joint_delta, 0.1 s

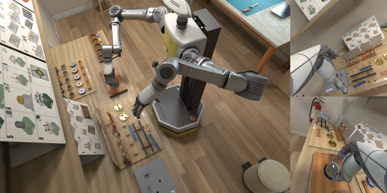R joints 63 57 -76 122 65 -36 18, 562 -51 929, 0 16 -99, 39 91 15, 57, tips 13 14 134, 26 86 135, 6 88 135, -12 80 131. L joints 61 126 -30 135 104 -73 57, 423 440 1287, 0 0 -100, -96 -26 0, 104, tips 9 10 133, 25 -112 135, 6 -113 135, -11 -113 131. Torso joints 727. Base. Camera 496 854 2061, -9 -51 -85, -95 31 -8

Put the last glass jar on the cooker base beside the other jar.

R497501499500498502499485t503538491i497478496m500487497r500496499 L500500500501500500500500 B500500500
